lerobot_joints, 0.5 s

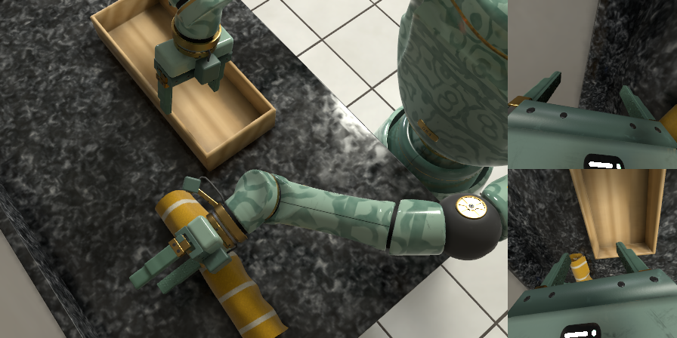R joints 131 40 -97 86 -117 114 -82, 593 -231 157, 21 0 -98, -98 -1 -21, 84. L joints 110 -3 -109 54 37 -63 25, 807 -16 110, 98 1 -18, -18 0 -98, 109. Torso joints 215. Base. Camera 768 187 873, -23 -32 -92, -81 59 0
{"right_j1.pos": 130.5, "right_j2.pos": 39.6, "right_j3.pos": -96.7, "right_j4.pos": 85.9, "right_j5.pos": -116.6, "right_j6.pos": 114.1, "right_j7.pos": -82.4, "right_grip.pos": 76, "left_j1.pos": 109.6, "left_j2.pos": -3.0, "left_j3.pos": -109.3, "left_j4.pos": 54.3, "left_j5.pos": 37.1, "left_j6.pos": -63.0, "left_j7.pos": 24.9, "left_grip.pos": 99, "t1.pos": 214.5, "forward.pos": 0.0, "left.pos": 0.0, "turn_left.pos": 0.0}

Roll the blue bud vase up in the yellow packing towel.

{"right_j1.pos": 130.6, "right_j2.pos": 39.6, "right_j3.pos": -96.7, "right_j4.pos": 85.8, "right_j5.pos": -116.5, "right_j6.pos": 114.2, "right_j7.pos": -82.4, "right_grip.pos": 76, "left_j1.pos": 114.0, "left_j2.pos": 2.3, "left_j3.pos": -107.4, "left_j4.pos": 70.3, "left_j5.pos": 41.0, "left_j6.pos": -75.2, "left_j7.pos": 30.2, "left_grip.pos": 100, "t1.pos": 213.8, "forward.pos": 0.1, "left.pos": 0.0, "turn_left.pos": 0.0}
